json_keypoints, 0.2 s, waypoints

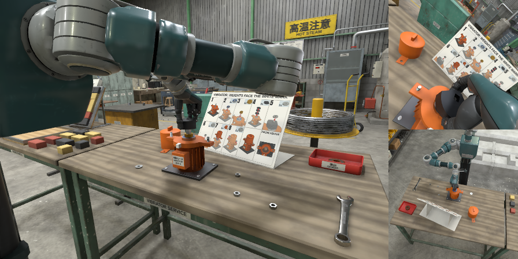R 471 -52 1031, 0 0 -100, 100 0 0, 51, tips 15 12 125, 24 78 126, 7 78 125, -10 43 56, -22 42 51. Base. Camera -159 -489 1190, 82 53 -23, 53 -85 -4
{"arm": {"points": [471.3, -52.6, 1150.6, 435.6, -52.1, 1030.6, 506.8, -52.3, 1030.6], "thumb": [14.7, 12.0, 124.6], "index": [24.1, 78.3, 125.6], "middle": [6.7, 78.0, 125.4], "ring": [-10.2, 42.7, 56.1], "little": [-21.8, 41.6, 50.8]}, "base": [0.0, 0.0, 0.000]}

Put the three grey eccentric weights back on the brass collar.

{"arm": {"points": [471.6, -52.5, 1147.1, 443.2, -52.1, 1027.1, 499.9, -52.3, 1027.1], "thumb": [16.6, 40.2, 119.6], "index": [22.5, 63.9, 123.3], "middle": [6.2, 65.4, 122.1], "ring": [-10.6, 42.2, 55.9], "little": [-21.4, 41.6, 50.6]}, "base": [0.0, -0.1, 0.000]}
